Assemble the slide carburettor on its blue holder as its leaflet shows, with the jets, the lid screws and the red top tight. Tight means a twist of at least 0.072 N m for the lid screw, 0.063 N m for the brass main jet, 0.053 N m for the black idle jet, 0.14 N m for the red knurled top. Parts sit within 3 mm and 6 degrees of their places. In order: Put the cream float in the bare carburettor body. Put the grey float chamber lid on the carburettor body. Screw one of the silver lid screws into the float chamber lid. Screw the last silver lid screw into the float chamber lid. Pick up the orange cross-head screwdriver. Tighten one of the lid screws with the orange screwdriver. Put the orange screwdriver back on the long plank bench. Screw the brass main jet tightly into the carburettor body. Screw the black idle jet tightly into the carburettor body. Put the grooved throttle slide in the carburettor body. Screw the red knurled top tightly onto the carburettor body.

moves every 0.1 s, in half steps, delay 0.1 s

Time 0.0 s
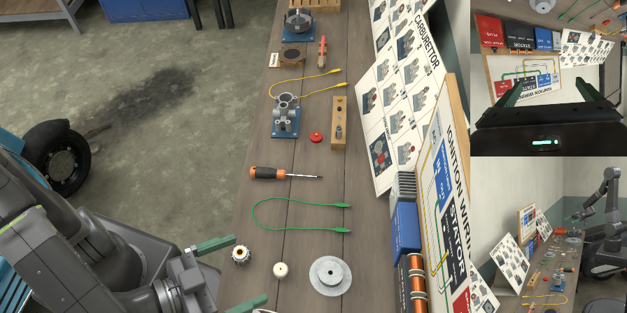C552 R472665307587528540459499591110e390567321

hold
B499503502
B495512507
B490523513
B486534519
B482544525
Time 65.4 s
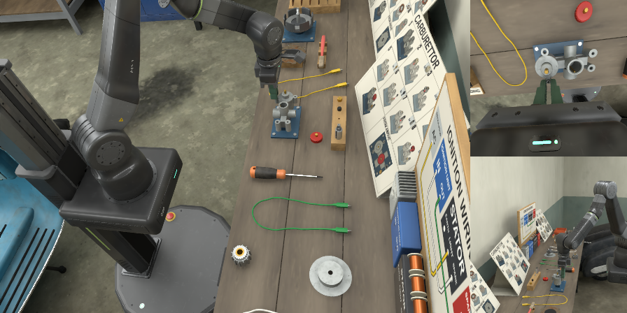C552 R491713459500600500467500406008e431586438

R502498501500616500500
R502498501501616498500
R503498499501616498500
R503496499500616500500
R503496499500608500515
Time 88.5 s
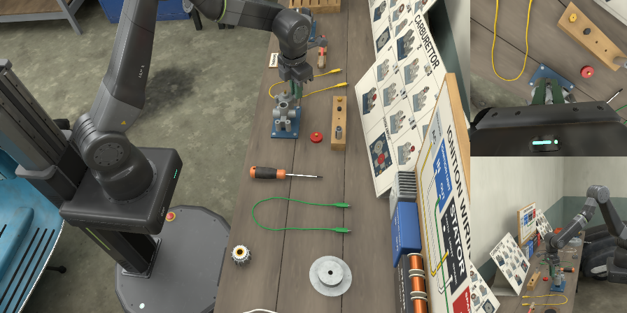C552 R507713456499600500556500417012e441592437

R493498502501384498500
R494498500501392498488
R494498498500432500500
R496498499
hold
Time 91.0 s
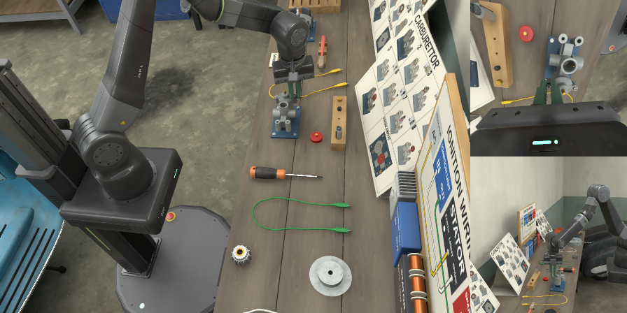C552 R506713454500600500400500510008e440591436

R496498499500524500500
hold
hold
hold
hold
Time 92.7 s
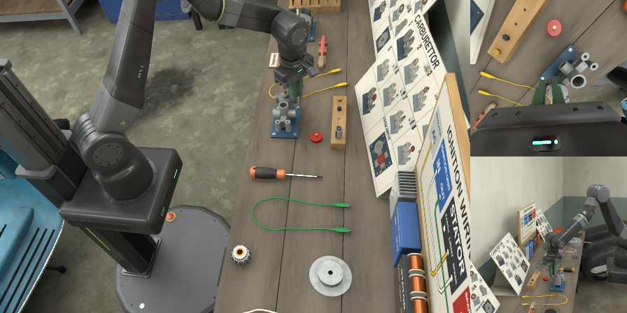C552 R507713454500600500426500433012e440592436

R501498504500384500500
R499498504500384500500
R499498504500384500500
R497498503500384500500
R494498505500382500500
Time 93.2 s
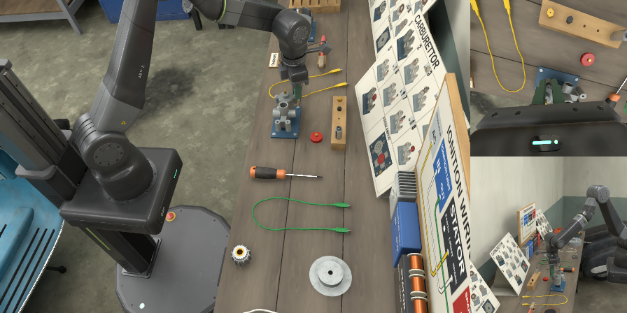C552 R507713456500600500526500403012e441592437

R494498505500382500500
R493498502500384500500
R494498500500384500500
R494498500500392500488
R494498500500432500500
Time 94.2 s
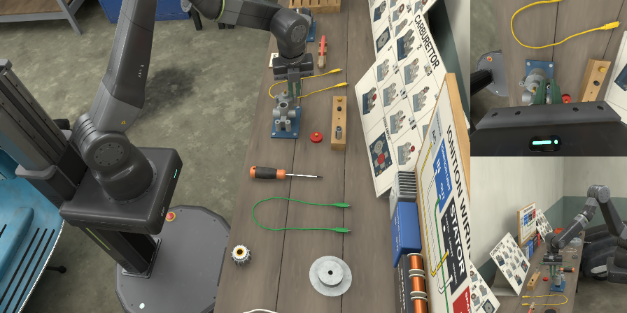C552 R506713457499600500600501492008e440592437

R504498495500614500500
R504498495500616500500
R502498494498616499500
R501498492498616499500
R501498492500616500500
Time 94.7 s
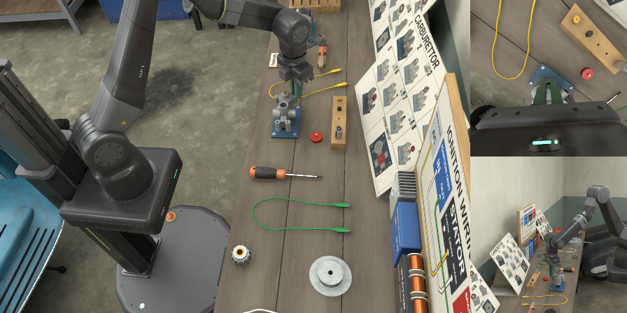C552 R507713456500600500541500409008e441592437

R498498493501616498500
R496498492500616500500
R496498492500616500500
R494498494500616500500
R494498494500616500500
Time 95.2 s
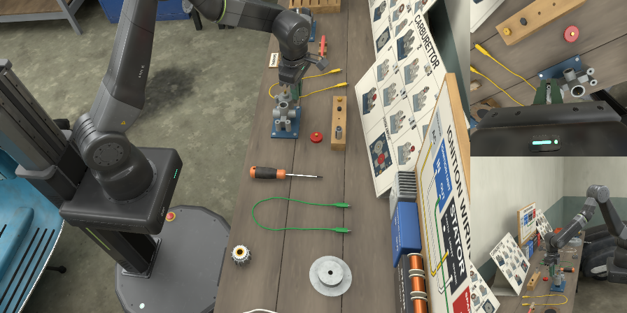C552 R507713455500600500438500422008e441592436

R493498496500616500500
R492498498500616500500
R492498498500616500500
R492498499500610500514
R494498500500568500504
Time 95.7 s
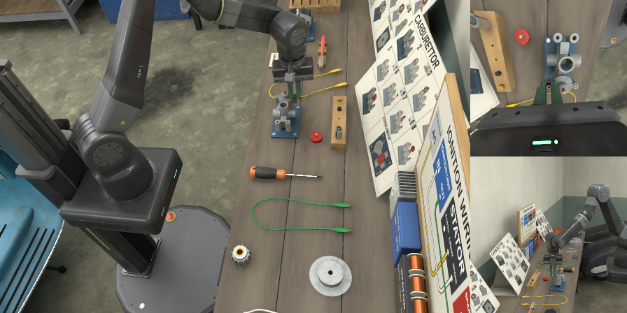C552 R506713454500600500402500520008e440591436

R496498499500524500500
hold
R498498499500492500500
R501498498500450500500
R503498497500406500500
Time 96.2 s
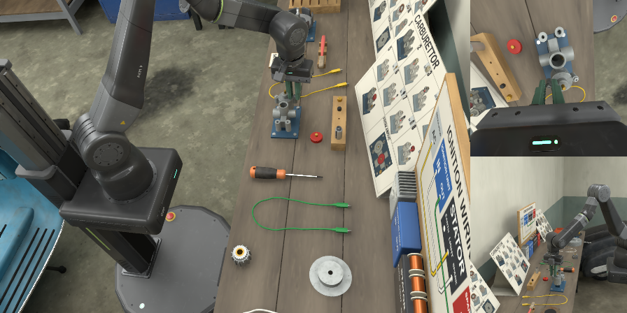C552 R505713454500600500405500532012e440591436

R504498499500388500500
R504498501500384500500
R504498501500382500500
R502498501500384500500
R501498503500384500500
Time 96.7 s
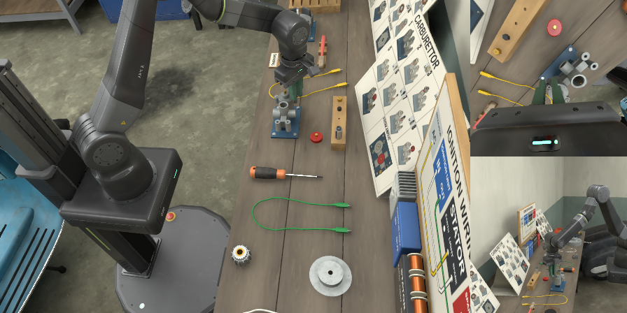C552 R507713455500600500426500433012e441592436

R501498504500384500500
R499498504500384500500
R497498503502384501500
R496498505502384501500
R496498505500384500500
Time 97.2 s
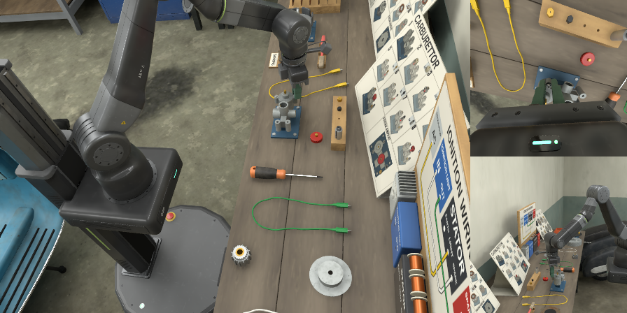C552 R507713456500600500526501403012e441592437

R495498503500382500500
R493498502500382500500
R493498502501384498500
R494498500501392498488
R494498498500432500500
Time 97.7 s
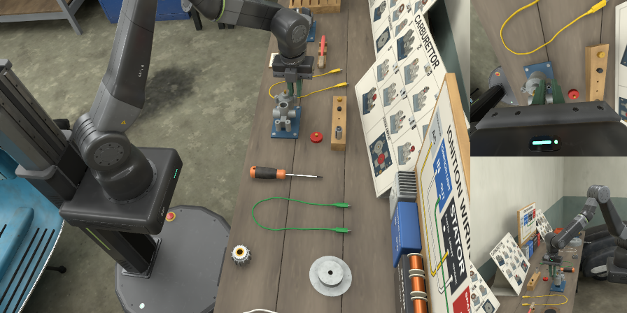C552 R506713457500600500598500479012e440592437

hold
hold
hold
hold
R498498499500508500500
R501498498500548500500
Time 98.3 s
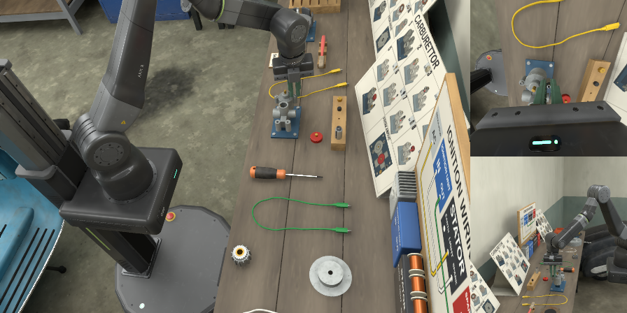C552 R506713457499600500600501498008e440592437

R503498497501592498500
R503498497501612498500
R504498495500616500500
R502498494500616500500
R502498494500616500500
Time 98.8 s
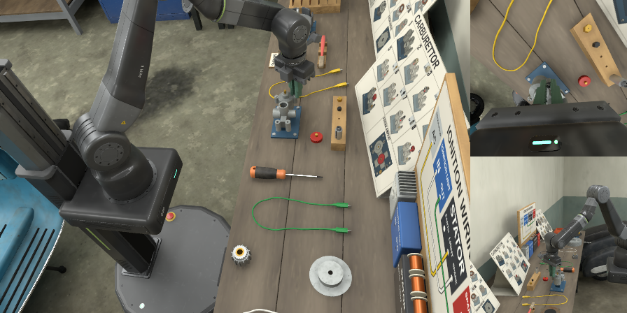C552 R507713457500600500560500420008e441592437

R501498492500616500500
R499498491500616500500
R498498493500616500500
R496498492500616500500
R495498494498618499500
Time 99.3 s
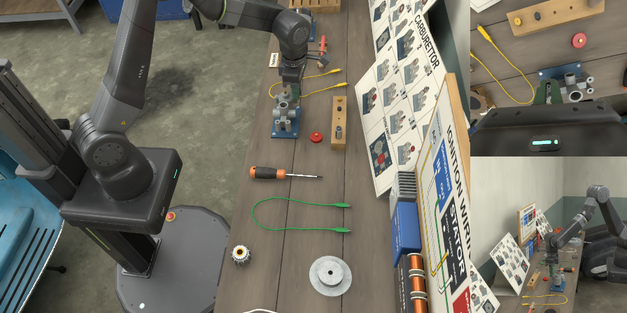C552 R507713455500600500456500410008e441592436

R494498494498618499500
R493498496500616500500
R493498496500616500500
R492498498500616500500
R492498498501608498514
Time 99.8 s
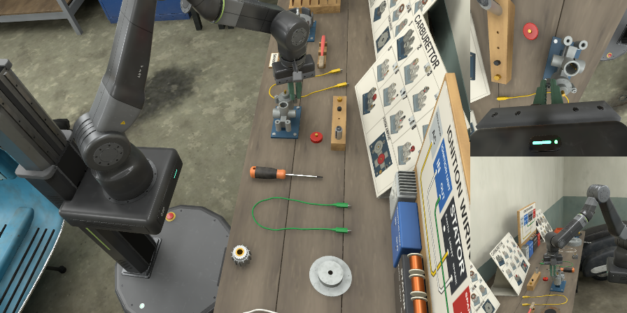C552 R506713454500600500400500499008e440592436

R494498498500568500504
hold
R499498497498504499500
R496498501
hold
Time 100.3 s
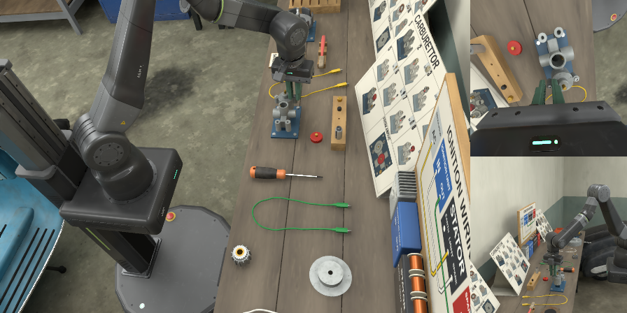C552 R505713454500600500408500539012e440591436

hold
hold
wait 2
R501498498502450501500
R503498497502402501500
R505498497500386500500
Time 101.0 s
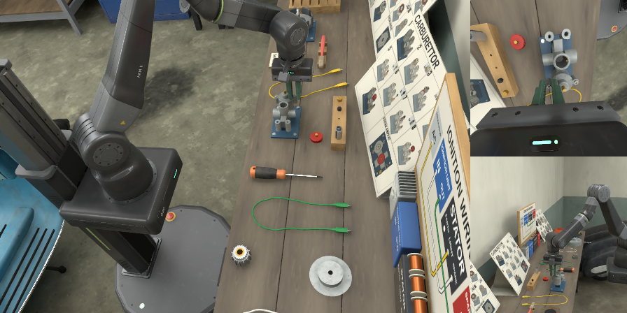C552 R506713454500600500401500515012e440591436

R504498501500384500500
R503498503500382500500
R501498503500382500500
R501500503500384500500
R501500503500384500500
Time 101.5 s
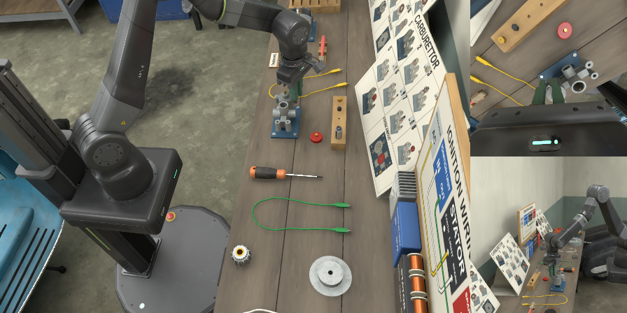C552 R507713455500600500442500418012e441592436

R499498504500384500500
R496498505502384501500
R496498505502384501500
R497498503500384500500
R495498503500384500500
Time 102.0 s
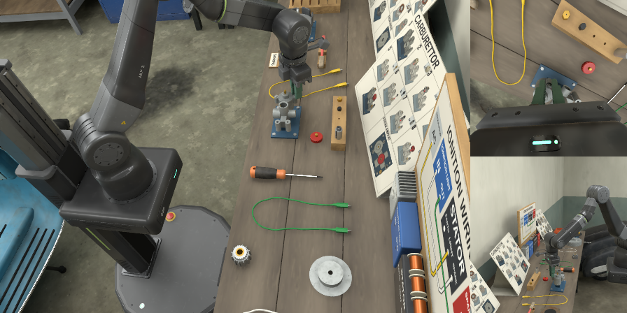C552 R507713456500600500546501411012e441592437

R493498502500384500500
R494500500501384498500
R494498500501390498488
R494498500500432500500
R496498499500476500500
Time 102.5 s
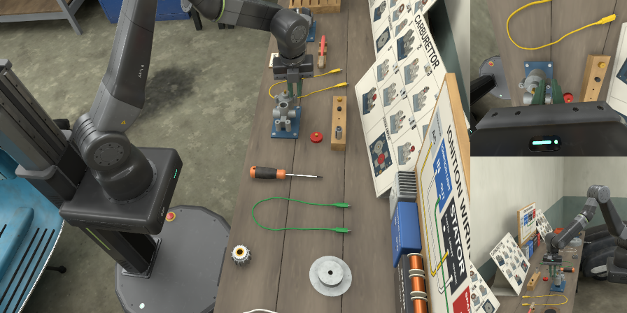C552 R506713457500600500600500495012e440592437

hold
hold
hold
R499498497500508500500
R501498498500550500500
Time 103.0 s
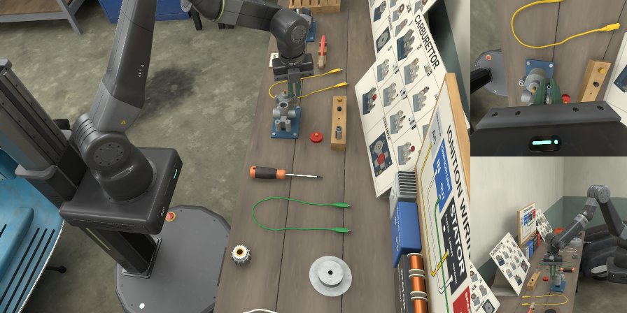C552 R506713457500600500600500498008e440592437

R503498497500594500500
R504498495500612500500
R504498495500616500500
R502498494500616500500
R502498492498616499500
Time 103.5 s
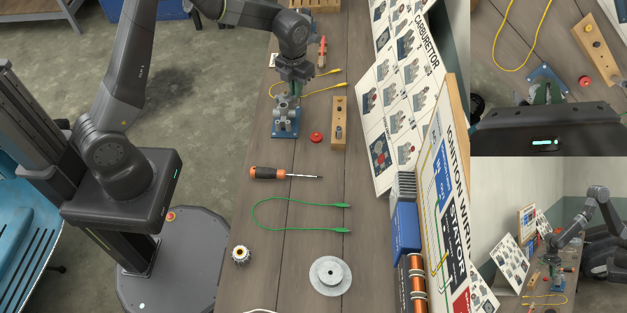C552 R507713457499600500560501420008e441592437

R501498492498616499500
R499498491500616500500
R498498493501616498500
R496498492498616499500
R496498492500616500500
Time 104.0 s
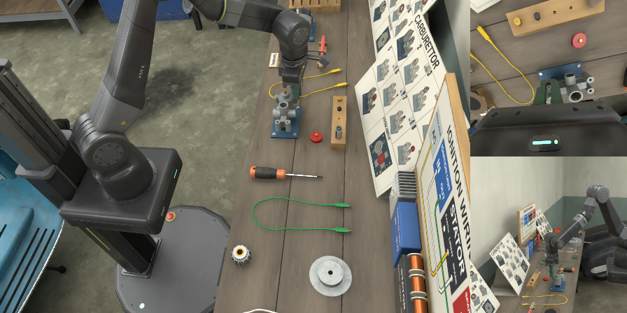C552 R507713455500600500456500410008e441592436

R494498494500616500500
R493498496500616500500
R493498496498616499500
R492498498498616499500
R492498498500610500515
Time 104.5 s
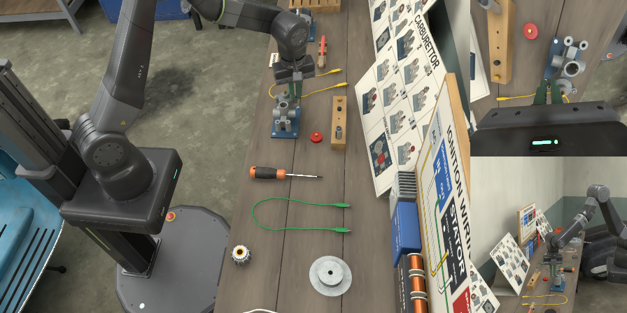C552 R506713454500600500400500498008e440592436

R494498498501568498504
R496498499500524500500
R496498499
hold
hold
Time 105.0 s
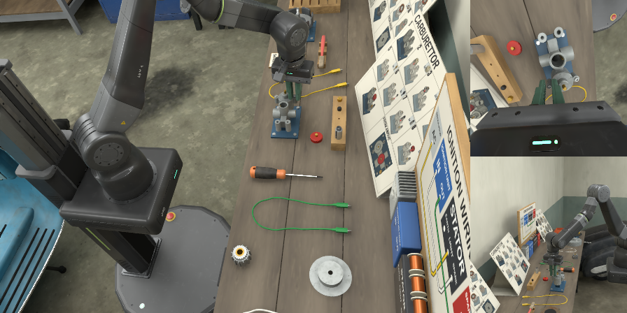C552 R505713454500600500408500539012e440591436

R498498499500490500500
R501498498501450498500
R503498499501408498500
R504498499500388500500
R504498499500384500500
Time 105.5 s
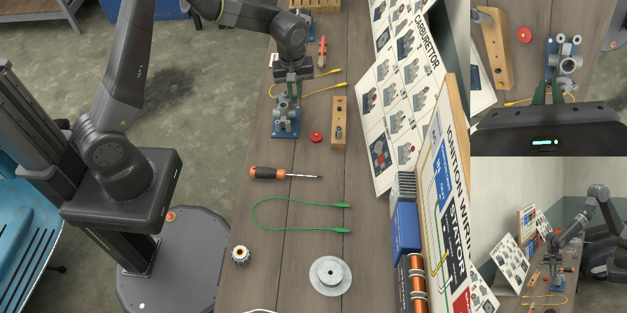C552 R506713454500600500400500493012e440591436

R504498501500384500500
R501498503500384500500
R501498504500384500500
R501498504500384500500
R499500504500382500500
